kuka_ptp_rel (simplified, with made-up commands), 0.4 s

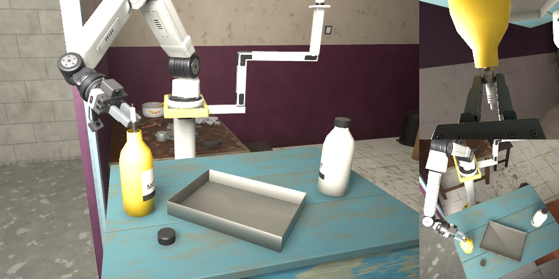R joints 33 36 94 70 68 -124, 626 -139 214, 55 68 -48, -78 63 0, 17. Camera 1285 -56 405, -93 12 -34, 12 99 1

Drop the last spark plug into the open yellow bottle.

PTP_REL {A1 0.01, A2 0.55, A3 -0.27, A4 -0.04, A5 0.26, A6 -0.16}
GRIP(40.2)
